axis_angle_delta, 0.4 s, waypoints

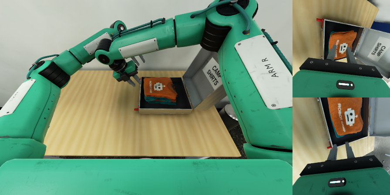R 532 55 220, 13 -47 -87, 0 -88 47, 28. L 720 39 234, -1 -52 -85, 1 -85 52, 34. Base. Head 0 50. Camera 133 2 578, 64 0 -77, 0 -100 0

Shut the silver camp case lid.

right position: -0.9 0.1 0.8; rotation: 0.97 -0.14 -0.19 2.2; gripper: 3.1
left position: 0.1 -0.2 1.2; rotation: 0.84 -0.52 -0.17 1.2
base: 0.0 0.0 0.0
